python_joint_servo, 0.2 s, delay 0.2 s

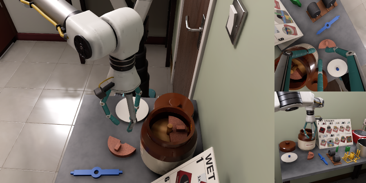R joints 112 6 -111 72 -71 75 26, 581 108 176, 10 1 -100, -81 -57 -9, 38, tips 0 -25 200, 22 13 200, -22 13 200. Torso joints 330. Camera 949 232 703, -68 -16 -72, -22 98 -2
arm.servo_j([1.949, 0.109, -1.946, 1.260, -1.236, 1.310, 0.454])
arm.gripper.move(0.038)
arm.move_thumb(0.000, -0.025, 0.200)
arm.move_index(0.022, 0.013, 0.200)
arm.move_middle(-0.022, 0.013, 0.200)
torso.move(0.330)

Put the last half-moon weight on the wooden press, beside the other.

arm.servo_j([1.873, 0.106, -2.086, 1.355, -1.404, 1.147, 0.925])
arm.move_index(0.021, 0.012, 0.200)
